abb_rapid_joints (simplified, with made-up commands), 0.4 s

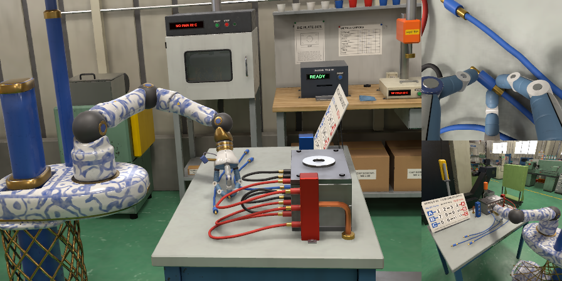R joints -69 81 -75 104 58 57 -117, 503 33 859, 4 -49 -87, -8 87 -49, 23, tips 0 -29 146, 12 8 145, -12 8 144. Torso joints 565. Base. Camera 535 -1761 1525, -4 97 -26, 100 3 -6
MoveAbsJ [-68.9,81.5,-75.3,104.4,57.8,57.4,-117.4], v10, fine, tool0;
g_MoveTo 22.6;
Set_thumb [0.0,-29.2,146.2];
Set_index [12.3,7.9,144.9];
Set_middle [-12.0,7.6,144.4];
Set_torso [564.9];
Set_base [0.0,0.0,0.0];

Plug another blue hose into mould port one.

MoveAbsJ [-74.7,93.4,-78.6,98.3,49.4,61.5,-103.3], v150, fine, tool0;
g_MoveTo 1.5;
Set_thumb [0.0,-21.7,144.0];
Set_index [6.1,3.5,141.4];
Set_middle [-7.0,4.2,142.0];
Set_torso [566.4];
